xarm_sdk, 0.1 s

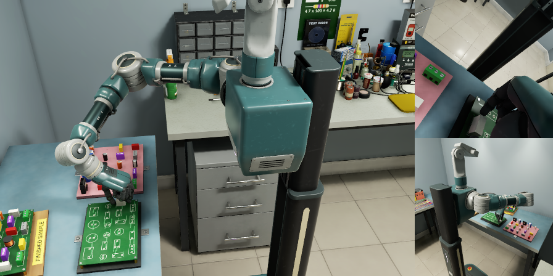R 423 -88 34, 0 1 -100, -100 2 0, 19, tips 15 23 125, 15 70 126, 6 44 64, -10 43 56, -22 41 52. Base. Camera 295 856 885, -12 -82 -56, -99 14 0
arm.set_servo_cartesian([423.5, -88.2, 34.4, 179.8, 0.7, -91.2])
arm.set_gripper_position(168)
arm.move_thumb(15.4, 23.3, 124.5)
arm.move_index(14.9, 70.0, 125.7)
arm.move_middle(6.4, 44.5, 64.0)
arm.move_ring(-9.7, 42.7, 56.3)
arm.move_little(-22.3, 41.2, 51.5)
base.move(0.0, 0.0, 0.0)

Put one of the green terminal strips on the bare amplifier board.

arm.set_servo_cartesian([424.6, -88.0, 38.4, 179.8, 0.7, -91.2])
arm.set_gripper_position(160)
arm.move_thumb(15.3, 24.4, 124.6)
arm.move_index(14.9, 70.2, 125.7)
arm.move_middle(6.4, 44.4, 70.3)
arm.move_ring(-9.7, 41.2, 61.3)
arm.move_little(-21.7, 39.8, 56.1)
base.move(-0.1, -0.1, 0.0)
